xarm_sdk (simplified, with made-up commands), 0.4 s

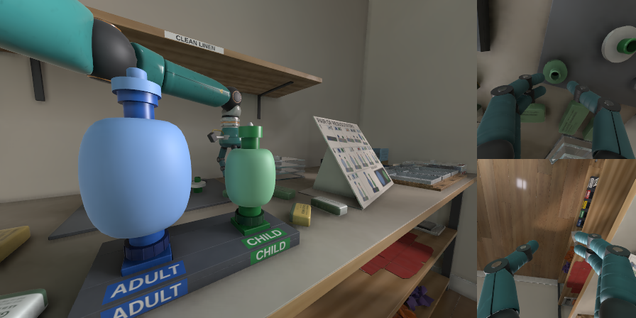R 431 -337 127, 0 0 -100, 55 84 0, 56, tips 0 -37 146, 12 36 147, -12 36 147. L 667 183 80, 1 0 -100, 52 86 0, 34, tips 0 25 146, 12 -26 147, -12 -24 147. Base. Camera 181 24 183, 96 26 -11, 26 -97 0
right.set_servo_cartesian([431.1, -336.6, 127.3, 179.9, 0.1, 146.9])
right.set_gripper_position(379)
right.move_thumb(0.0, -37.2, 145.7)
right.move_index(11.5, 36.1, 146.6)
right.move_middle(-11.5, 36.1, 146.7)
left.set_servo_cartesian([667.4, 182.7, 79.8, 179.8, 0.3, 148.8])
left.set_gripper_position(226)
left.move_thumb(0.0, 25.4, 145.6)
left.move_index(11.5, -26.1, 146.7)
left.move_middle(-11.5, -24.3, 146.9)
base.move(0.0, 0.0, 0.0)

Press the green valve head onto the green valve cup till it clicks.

right.set_servo_cartesian([431.3, -336.5, 127.2, 179.9, 0.1, 146.9])
right.set_gripper_position(380)
right.move_thumb(0.0, -37.2, 145.8)
right.move_index(11.5, 36.4, 146.9)
right.move_middle(-11.5, 36.2, 147.0)
left.set_servo_cartesian([666.5, 183.0, 44.1, 180.1, 0.0, 148.8])
left.set_gripper_position(118)
left.move_thumb(0.0, 17.4, 145.6)
left.move_index(11.5, -17.7, 146.9)
left.move_middle(-11.5, -14.8, 146.9)
base.move(0.0, -0.1, 0.0)
